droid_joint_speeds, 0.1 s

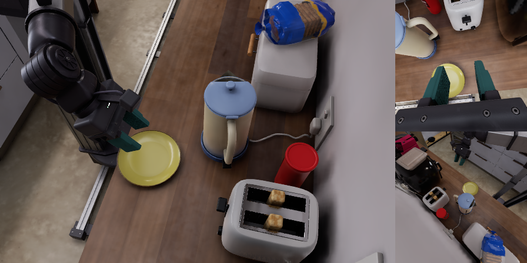R joints 66 114 115 34 -75 -69, 413 -579 350, 60 -2 -80, -3 -100 0, 42. Torso joints 927. Base. Camera 593 -875 878, -10 52 -85, 98 19 0

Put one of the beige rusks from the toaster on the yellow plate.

[0.00, 0.001, 0.001, -0.03, 0.00, 0.01, 0.56, -0.102, 0.000, 0.000, 0.00]
